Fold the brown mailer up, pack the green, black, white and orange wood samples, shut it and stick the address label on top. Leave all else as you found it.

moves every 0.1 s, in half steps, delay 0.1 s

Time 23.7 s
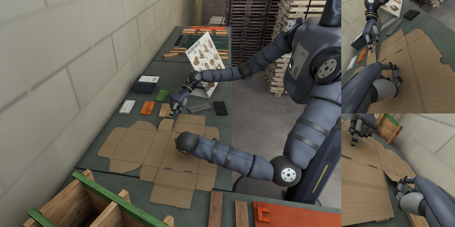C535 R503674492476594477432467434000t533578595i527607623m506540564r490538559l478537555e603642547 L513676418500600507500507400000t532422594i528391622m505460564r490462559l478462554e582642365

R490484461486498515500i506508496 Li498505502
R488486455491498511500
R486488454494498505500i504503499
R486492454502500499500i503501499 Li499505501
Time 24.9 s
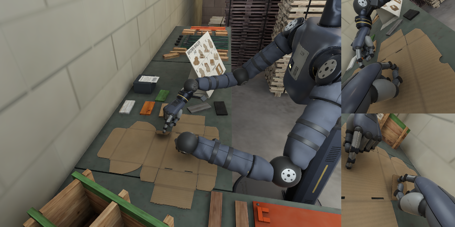C535 R496674464480596481431472433000t533578595i532613620m506540564r490538559l478537555e591641528 L513676418500600507500507400000t532422594i529390621m505460564r490462559l478462554e582642365

R498530494i496492503
R497522500i497493503
hold
hold
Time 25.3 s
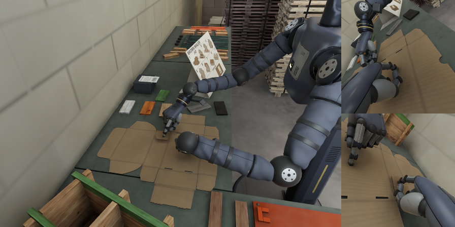C535 R496677462482597482431474432000t533578595i529611621m506540564r490538559l478537555e589640525 L514676418500600507500507400000t532422594i528390622m505460564r490462559l478462554e582642365

Li500506502
Li500506502
Ri499494502
Li501506502
hold
R499496508i499494501
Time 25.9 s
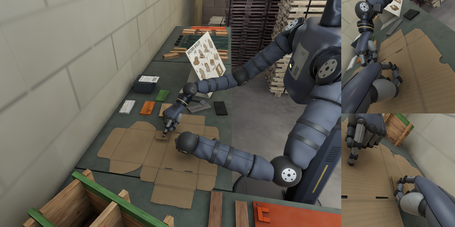C535 R496677462481596481431473433000t533578595i529610622m506540564r490538559l478537555e589641525 L513676418500600507500507400000t532422594i528390621m505460564r490462559l478462554e582642365

R503462521
R508440540
R514446562i500501500
R518468577i501504499
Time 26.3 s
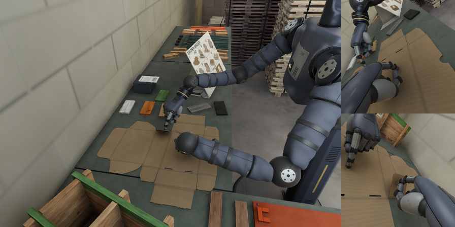C535 R497669469482597483431476432000t533578595i528604623m506540564r490538559l478537555e590640530 L513676417500600507501507400000t532422594i530390621m505460564r490462559l478462554e582642365

R519488584i501505499 Li499507502
R536502566500498497500
R564510532505494496500
R583514508506490495500 Li499507503
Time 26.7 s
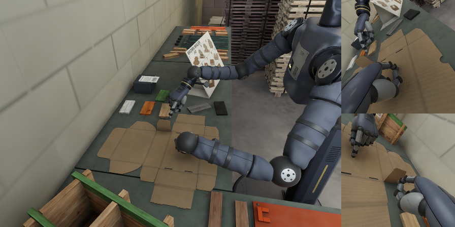C535 R505666484483597484431477431000t533578595i529610622m506540564r490538559l478537555e596640542 L513676418500600507500507400000t532422594i529390621m505460564r490462559l478462554e582642365

R589514500506490495500
R589514500505490493500
R588514501505490493500
R586514502505490493500
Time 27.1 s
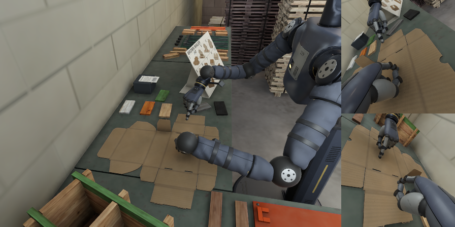C535 R525669484488598487436482425000t533578595i529610622m506540564r490538559l478537555e608643551 L513676418500600507500507400000t532422594i529390621m505460564r490462559l478462554e582642365

R586514502505490493500
R587514499505490493500 Li499507502
R587514499506488495500
R567510501505492496500
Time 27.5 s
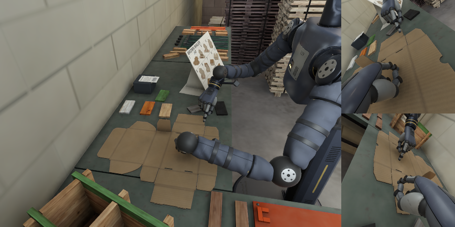C535 R545672485492599490441488420000t533578595i529610622m506540564r490538559l478537555e620644558 L513676418500600507500507400000t532422594i529390621m505460564r490462559l478462554e582642365

R528506499
hold
hold
hold
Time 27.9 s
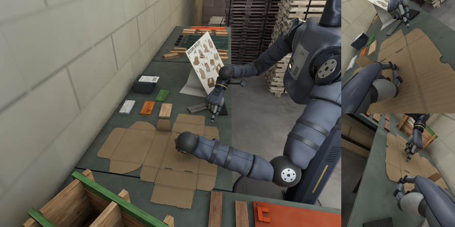C535 R552673485494599492443490419000t533578595i529610622m506540564r490538559l478537555e625644560 L513676418500600507500507400000t532422594i529390621m505460564r490462559l478462554e582642365

R498500501
R497502503500498500500
R490506506500494500500
R482512507499494498500
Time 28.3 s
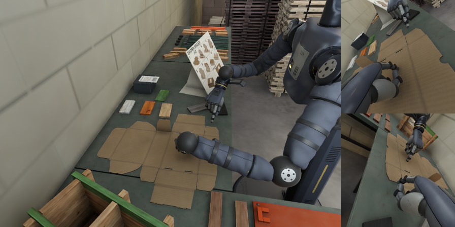C535 R552673485494599492444489418000t533578595i529610622m506540564r490538559l478537555e625643561 L513676418500600507500507400000t532422594i529390621m505460564r490462559l478462554e582642365

R487522503499496498500
R493528498
R495520491 Li498508503
R495508485
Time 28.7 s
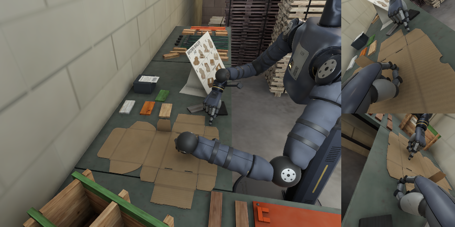C535 R550677485494599491446489416000t533578595i529610621m506540564r490538559l478537555e624644560 L513676418500600507500507400000t532422594i529390621m505460564r490462559l478462554e582642365

R497504484
R495504485
Ri501502499
R498506494
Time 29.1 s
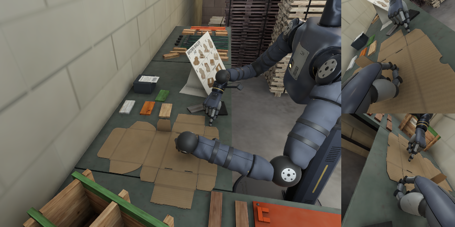C535 R549677483494599490446488417000t533578595i527606623m506540564r490538559l478537555e623645558 L513676418500600507500507400000t532422594i528391622m505460564r490462559l478462554e582642365

R496504495500500500500i502505498e503506495 Li499506502
R497500497495500504500i502506498e510506496
R499498496490500506500
R498494494485500510500i502508497 Li499506502
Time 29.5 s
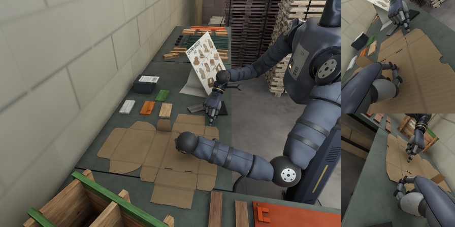C535 R549677483492599488446486417000t533578595i528605623m506540564r490538559l478537555e624645558 L513676418500600507500507400000t532422594i528391622m505460564r490462559l478462554e582642365

R496490490479498513500
R495488485476498515500i503511496
R495486478476500515500i503513496 Li500506502
R492482472478500514500i503514495
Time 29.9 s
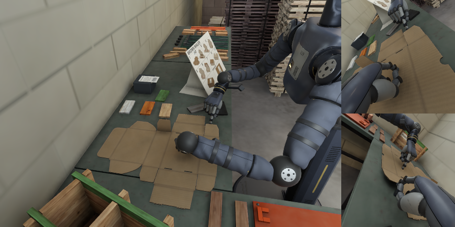C535 R548674481482594472449467421000t533578595i528603623m506540564r490538559l478537555e630646560 L513676418500600507500507400000t532422594i528391622m505460564r490462559l478462554e582642365

R490482467481500511500i503514495
R487486461485500510500i502512495 Li501503501
R485490455491500505500i501507497 Li501502501
R486490454496500501500i500502499
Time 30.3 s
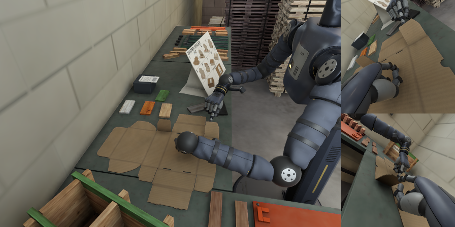C535 R546670473474587459453451426000t533578595i531618618m506540564r490538559l478537555e633648557 L513676417500600507501507400000t532422594i528392622m505460564r490462559l478462554e582642365

R486494454506500498500i499501499
R486498454512500492500i499499500 Li501503501
R487504451515500490500
R485512449518500490500i499496502 Li501502501
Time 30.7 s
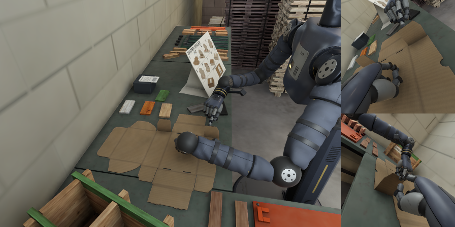C535 R544668462477590463452456424000t533578595i531622615m506540564r490538559l478537555e627651549 L513676417500600507501507400000t532422594i528391622m505460564r490462559l478462554e582642365

R486518454519500489500
R489526462519502489500i499492504 L504520502i501502501
R492534472516500488500i499491505
R493536482513500491500i499491505
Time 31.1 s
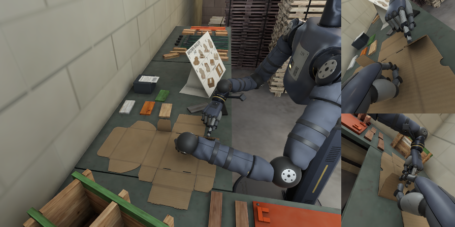C535 R542673453484596476448471420000t533578595i530618617m506540564r490538559l478537555e618654538 L513676417500600507501507400000t532422594i528391622m505460564r490462559l478462554e582642365

R496532493i499493503
R499526498502500499500i498491504 Li501502500
R500516503i498490504
Li502501500
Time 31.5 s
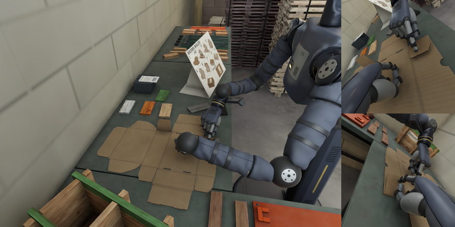C535 R542678451486597479448475419000t533578595i529614620m506540564r490538559l478537555e616654535 L513676417500600507501507400000t532422594i528391621m505460564r490462559l478462554e582642365

Ri499489504 Li502502501
Ri499489504 Li502501501
Ri499489504 Li502502501
Ri499488504 Li502502501
hold
R500506506i499487504
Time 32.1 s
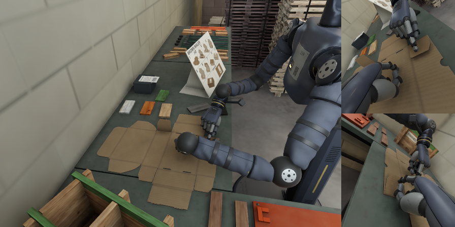C535 R542678451486596478448474419000t533578595i529613620m506540564r490538559l478537555e616654535 L513676417500600507501507400000t532422594i528391621m505460564r490462559l478462554e583642365

R502476517i499486504
R505446533i499486504e492492518 Li502502501
R509440553i500493502
R515456569i501505499
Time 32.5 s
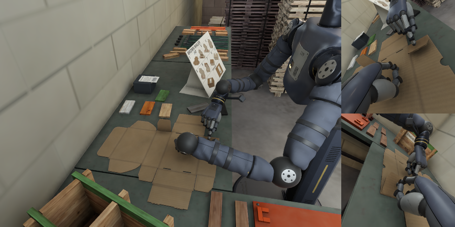C535 R542672454487597479447475419000t533578595i528600624m506540564r490538559l478537555e615653537 L513676417500600507501507400000t532422594i529390621m505460564r490462559l478462554e582642365

R517478581i501510497
R517496581i501510497 Li501503501
R509500550
hold
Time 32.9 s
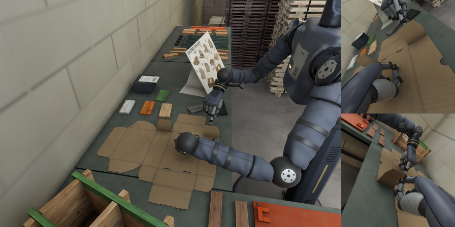C535 R546666471487597480448476418000t533578595i529607622m506540564r490538559l478537555e621649550 L513676417500600507501507400000t532422594i529390621m505460564r490462559l478462554e582642365

R498502501 Li501502501
hold
hold
R490502538507500496500
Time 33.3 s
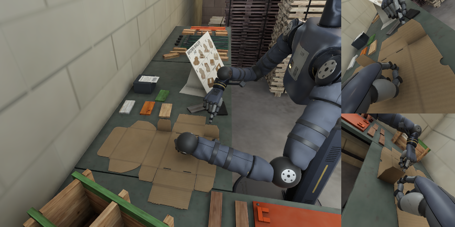C535 R547666473487597480448476418000t533578595i529609622m506540564r490538559l478537555e622648552 L513676417500600507501507400000t532422594i529389621m505460564r490462559l478462554e582642365

R482502574515500490500 Li500503502
R478502588516500488500 Li500504502
R478502588516500488500
R478502588518500487500 Li501502501
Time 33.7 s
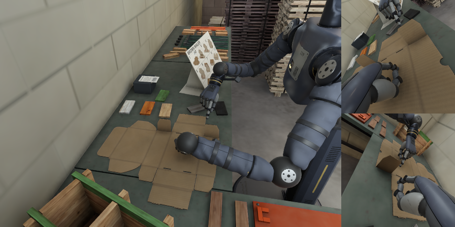C535 R544666486492599488447486417000t533578595i529609622m506540564r490538559l478537555e620643559 L513676417500600507501507400000t532422594i529390622m505460564r490462559l478462554e582642365

R480506584518500487500
R483520573516500488500
R487534559515498490500
R492538533510498494500
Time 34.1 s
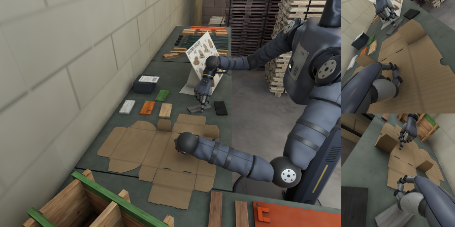C535 R541668505501600501446502416000t533578595i529609622m506540564r490538559l478537555e617637565 L513676417500600507501507400000t532422594i529389622m505460564r490462559l478462554e582642365

R495534507
R496522490 Li500502500
R495508485
R495506485
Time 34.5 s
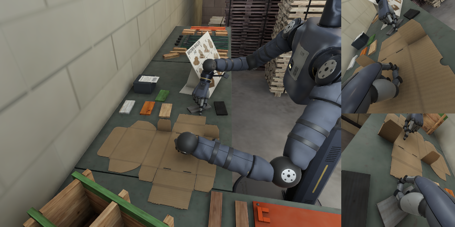C535 R540674508504600506447507416000t533578595i529609622m506540564r490538559l478537555e616637565 L513676417500600507501507400000t532422594i529389622m505460564r490462559l478462554e582642365

R495506488500500500500 Li501504501
R498508494493500504500i500502499
R499512498485500510500
R500510500478500514500i500505498 Li500504501
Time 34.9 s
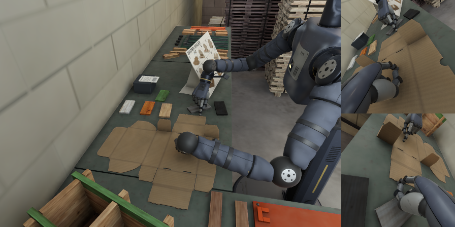C535 R539675506502600503447503415000t533578595i528606623m506540564r490538559l478537555e617638564 L513676417500600507501507400000t532422594i529389621m505460564r490462559l478462554e582642365

R500504497472500516500 Li500505501
R499496496469500519500i501506498e547516496 Li500505502
R498490491470500520500 Li500506502
R495486485470502520500i501508497
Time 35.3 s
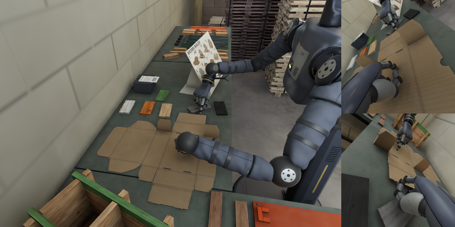C535 R539675505490598483448480417000t533578595i528605623m506540564r490538559l478537555e626640565 L513676418500600507501507400000t532422594i529390620m505460564r490462559l478462554e582642365

R493482480469500519500
R489476472472500516500
R487472464479500513500i502512496 Li501506502
R486466454490500506500i502509497
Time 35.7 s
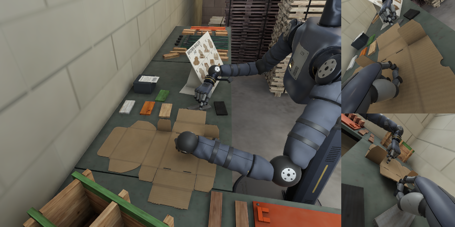C535 R538670502476589462452455425000t533578595i528607622m506540564r490538559l478537555e633644562 L513676418500600507501507400000t532422594i528391621m505460564r490462559l478462554e582642365

R484460448i502507497 Li501506503
R482460439 Li500506503
R479464433i501503499
R474468436509502495500i501503499 Li500505503
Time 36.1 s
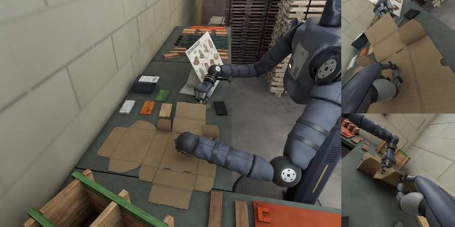C535 R534662490474587458454450427000t533578595i530615619m506540564r490538559l478537555e628646558 L513676418500600507501507400000t532422594i529390621m505460564r490462559l478462554e583642365

R469468440516502488500i500501500
R466470442519504486500i500498501
R464474443521504487500i499497501 Li501503501
R468478441521504487500i499497501 Li501504501
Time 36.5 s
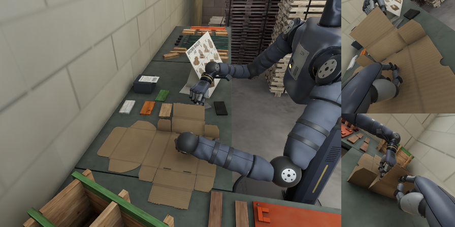C535 R529655476479592468449461423000t533578595i530616619m506540564r490538559l478537555e612645551 L513676417500600507501507400000t532422594i529390622m505460564r490462559l478462554e583642365

R472482443518504487500i499498501
R483490465512502492500 Li501504501
R493496495i499499500
R504488529i499500500 Li500506502
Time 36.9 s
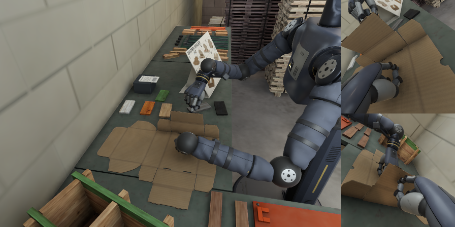C535 R524651466486597480445475420000t533578595i529611621m506540564r490538559l478537555e598641542 L513676417500600507501507400000t532422594i529389621m505460564r490462559l478462554e583642365

R507476554
R506474566i500501500 Li500507502
R504474566i501500500
R501474565
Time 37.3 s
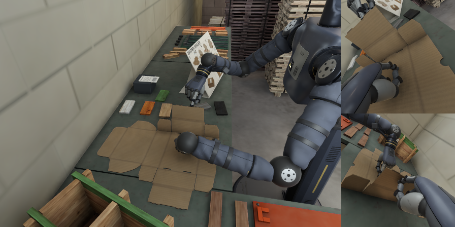C535 R525647475486597481445476420000t533578595i528611621m506540564r490538559l478537555e600639549 L513676418500600507501507400000t532422594i529390621m505460564r490462559l478462554e583642365

R498478562
R497488539 Li500507503
R498498513499500498500
R497502500
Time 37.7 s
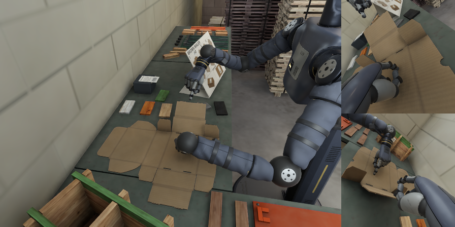C535 R525642488486597480445476420000t533578595i529610621m506540564r490538559l478537555e602635556 L513676418500600507501507400000t532422594i529390621m505460564r490462559l478462554e583642365

hold
Ri500499500
hold
R496502474502498499500e486506481 L502504490492494499500i499507502
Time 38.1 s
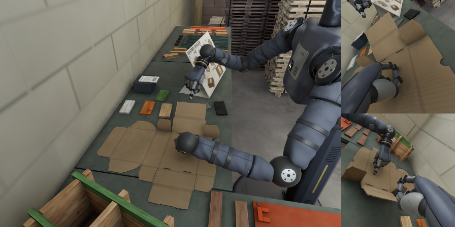C535 R525642488486597480445476420000t533578595i529610621m506540564r490538559l478537555e602635556 L513676418500600507501507400000t532422594i529390621m505460564r490462559l478462554e583642365

R494506431507496496500e462506453 L501478473494484500500
R493506400510496494500 L490466448498476501500
R494504389509496495500 L479478426503472503500i500499500
R495510393509496495500 L475496416504472502500i501495499
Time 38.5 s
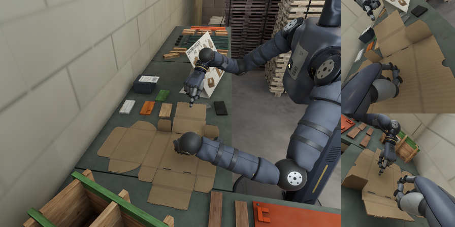C535 R524643472490598485447482417000t533578595i529609621m506540564r490538559l478537555e595636548 L512671410499600507514507401000t532422594i528396623m505460564r490462559l478462554e585641361

R490520400509496495500 L472502416507474502500i501495498
R487536408509496495500 L472502419505474503500i500496499
R483554417509496495500 L472502419504474502500i500498499
R480564422509496495500 L472508421504478502500
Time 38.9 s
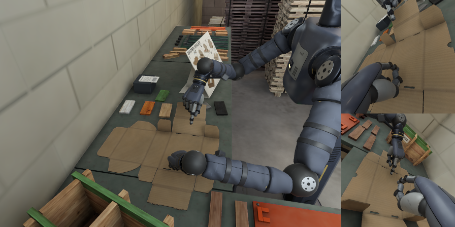C535 R522650450495600492449490415000t533578595i529609621m506540564r490538559l478537555e585635531 L506672391496599511534512407000t532422594i529390622m505460564r490462559l478462554e589639355

R479568426507496496500 L470518428503486500500
R481576438506498498500e487496448 L477522451500494500500
R485590458e492496472 L489518478500498500500
R493578480500500500500e498498491 L497516497
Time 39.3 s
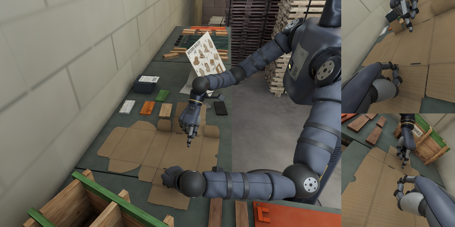C535 R518666435499600498451497413000t533578595i529609621m506540564r490538559l478537555e581634517 L500676378495599513543514411000t532422594i529390621m505460564r490462559l478462554e588637353

R499544496e498496504 L500514503
R500522500e498498507 L503512503
R498516501 L501512502
R498514501
